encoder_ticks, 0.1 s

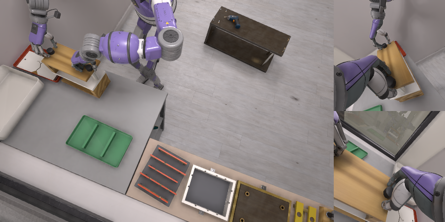R joints 121 39 -95 109 60 -67 62, 551 -72 987, 0 -1 -100, 97 25 -1, 45, tips 15 16 124, 22 76 125, 3 76 126, -13 77 122. L joints 117 60 -90 111 99 -54 -15, 486 143 986, 0 1 -100, -45 89 1, 47, tips 15 -18 124, 21 -80 125, 4 -80 125, -13 -76 122. Torso joints 420. Base. Camera 620 741 1721, -28 -22 -94, -67 74 3
3423,2496,968,3288,2729,1280,2755,45,15,16,124,22,76,125,3,76,126,-13,77,122,3376,2727,1024,3306,3174,1430,1874,47,15,-18,124,21,-80,125,4,-80,125,-13,-76,122,420,0,0,2048

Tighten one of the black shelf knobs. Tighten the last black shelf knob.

3405,2540,988,3239,2888,1421,2391,44,14,17,124,22,76,125,4,76,126,-13,77,122,3400,2744,997,3413,2925,1426,2308,45,15,-18,124,21,-78,125,4,-77,126,-13,-77,122,420,0,0,2048
